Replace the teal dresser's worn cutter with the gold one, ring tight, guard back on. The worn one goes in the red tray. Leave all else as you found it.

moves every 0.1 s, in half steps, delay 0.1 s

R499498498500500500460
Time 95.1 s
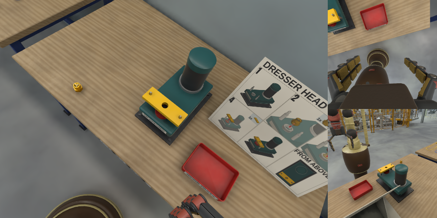C563 R525587231499600499560500420132e436475197

R498498513500506500460
R494502535502514499460
R489506560502524499500
R487508582502532499460
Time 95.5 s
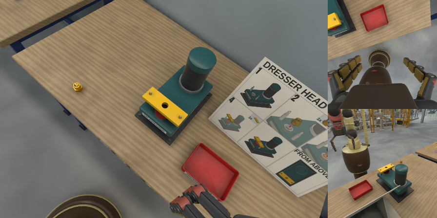C563 R525588238500600500552500415121e438475199

R485510594502538499460
R485512599502540499463
R484510597503540501500
R486510596503540501500
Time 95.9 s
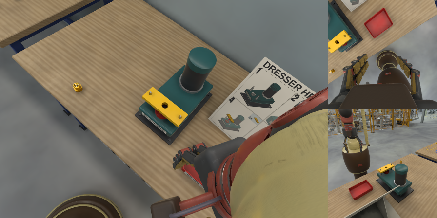C563 R522591255500600499529499404090e441476204

R486510596503540501500
R486512596503540501500
R485512594503540501500
R485510594503540501500
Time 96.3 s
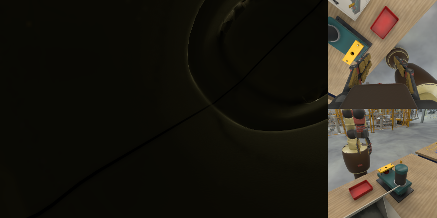C563 R520594276500600499501499400076e446479213

R486510596503540501500
R487510595504540500500
R488512592504540500500
R487516591502540499500
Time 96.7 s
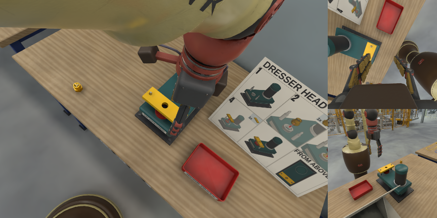C563 R517597299500600499468499405076e452485227

R487526582502540499500
R489538572503538501500
R493546551503536501500
R496552531503530501500
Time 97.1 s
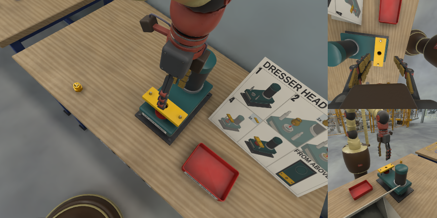C563 R515605315500600499444499417076e456491239

R498542513503520501500
R498524501502510499500
R501508497504504498500
R498502496502502499500
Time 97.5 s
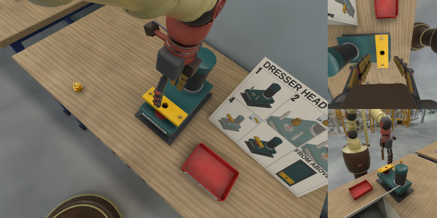C563 R514611317500600499436499423076e458494242

hold
hold
R501498497
hold
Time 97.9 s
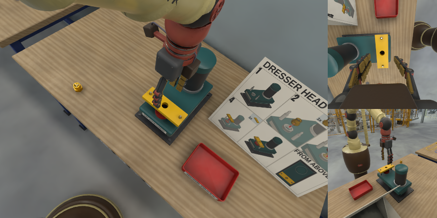C563 R514612317500600500435500424076e458494242

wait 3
R499494494
R499492494
hold
hold
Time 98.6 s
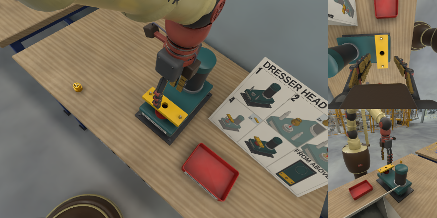C563 R514611316500600500435500424076e457494241

hold
R501518497500500500490
R502540495
R502562495
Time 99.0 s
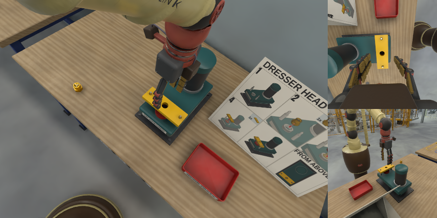C563 R514614316500600500435500424076e458494242

R503566496
R500554496
R500532496
R498512496
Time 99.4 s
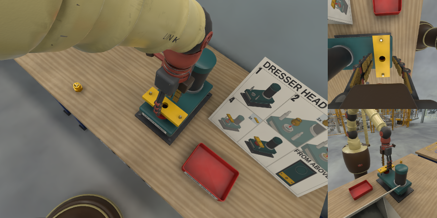C563 R515627316500600499435499424066e461499246

hold
hold
R500496496500500500475
hold
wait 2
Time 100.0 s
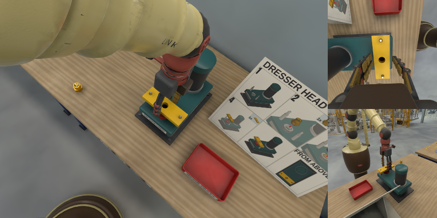C563 R515628316500600499435499424066e461500246

hold
hold
hold
R498496496
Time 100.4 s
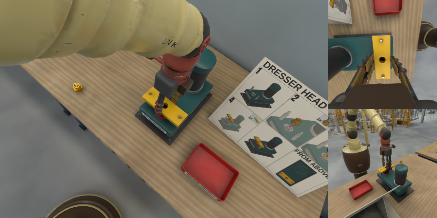C563 R515628316500600500435500424052e461499246

hold
hold
hold
hold
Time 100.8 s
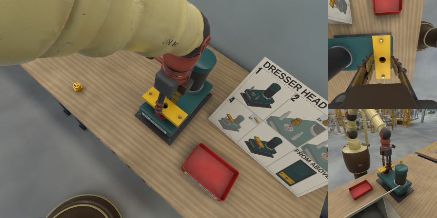C563 R515628316500600500435500424051e461499246

R498480496
R497462495
R496444493
R491446487
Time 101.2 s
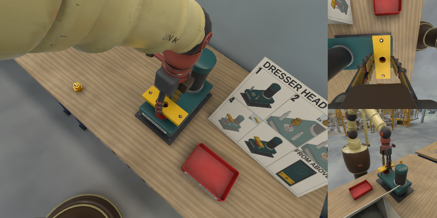C563 R515623316500600500435500424051e460497244

R477464469
R463488452
R448520437
R443544431
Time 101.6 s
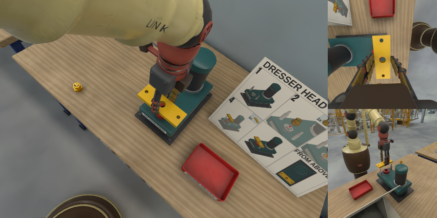C563 R509618309500600500435500424051e454491237

R445564432
R451574438
R458584447
R465592455
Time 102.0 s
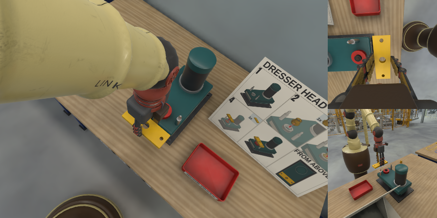C563 R499631297500600500435500424051e452491235

R475596466
R482594475
R490576485
R496554493
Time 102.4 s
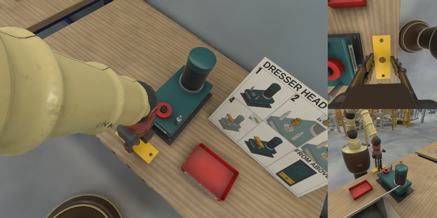C563 R493651291500600499435499424051e456498240

R499528498
R498514496
R499502498
R501500497502500499515
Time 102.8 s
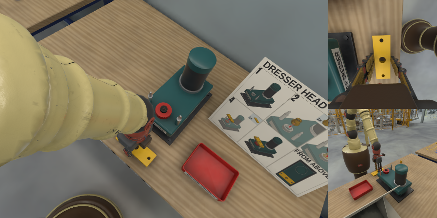C563 R493660290500600499435499424051e459502244

R501498497502500499512
hold
hold
hold
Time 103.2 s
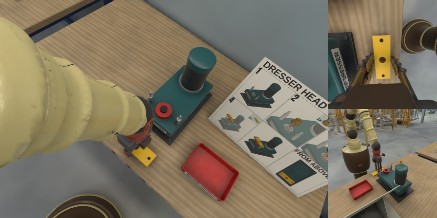C563 R493660290500600500435500424051e459502244

hold
hold
hold
hold
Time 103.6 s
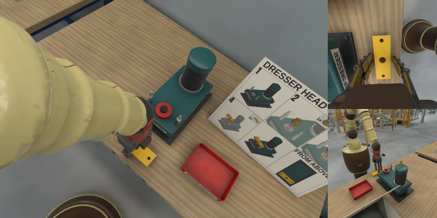C563 R493660290500600500435500424063e459502244

hold
R499474498500502500500
R499448498500506500504
R503420501500518500500
R506408503500532500500
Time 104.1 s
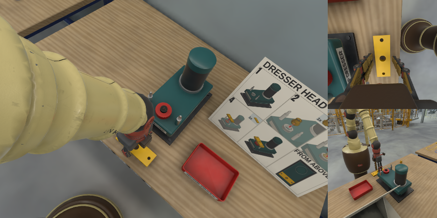C563 R493655290500600500434500425063e457500241

R514402513500538500500
R518406522499540503500
R529412532499540503500
R535418540500540500500
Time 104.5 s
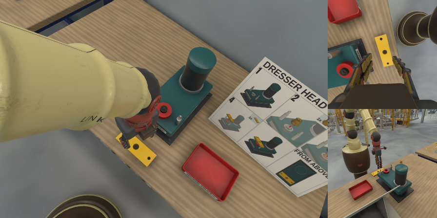C563 R495637293500600500418500443067e451492234

R542426548500540500500
R545434555500540500500
R553448560500540500500
R555466564500538500500
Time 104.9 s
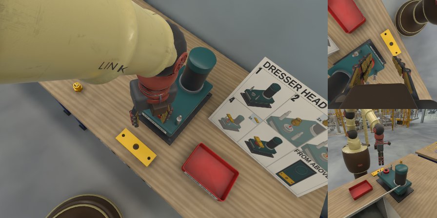C563 R504622303500600500405500470067e452490235

R548496556501534502500
R536526542502528499500
R520556521502518499500
R506572506502508499500
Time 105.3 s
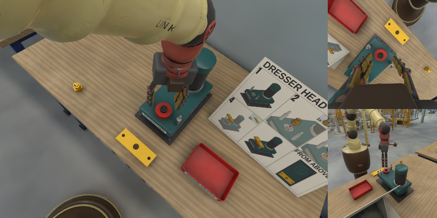C563 R514620315500600499400499494067e459496243

R500570496
R498554496
R498534496
R497520495
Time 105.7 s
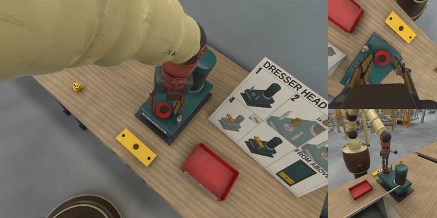C563 R515635316500600500400500498067e463503249

hold
R501498497
hold
hold
